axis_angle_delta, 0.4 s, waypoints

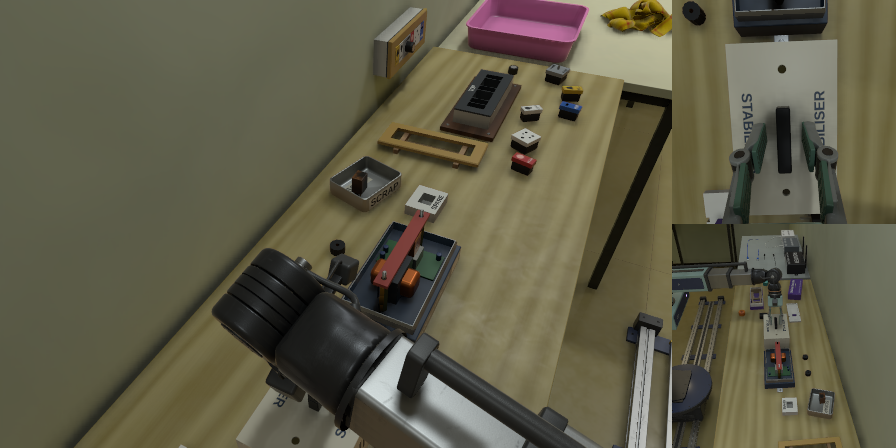R 669 -184 96, 0 -33 -94, -100 -1 0, 38. Camera 488 101 639, 37 -65 -67, -88 -47 -3

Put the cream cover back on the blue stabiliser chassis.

position: 0.0 0.0 0.0; gripper: 0.0
